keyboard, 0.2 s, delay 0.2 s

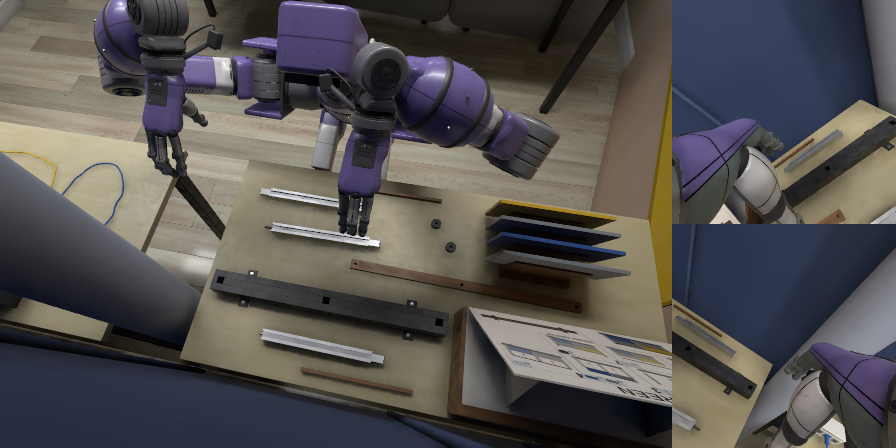R -293 568 426, 0 100 0, -23 0 -97, 96, tips 15 -12 123, 21 106 124, 4 106 125, -13 107 122. L 8 586 318, 0 100 0, 23 0 97, 96, tips 15 12 123, 21 -106 124, 4 -106 125, -13 -107 122. Base. Camera 1657, -4 91 42, 100 4 0

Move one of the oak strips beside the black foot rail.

B 3 -9 0.2
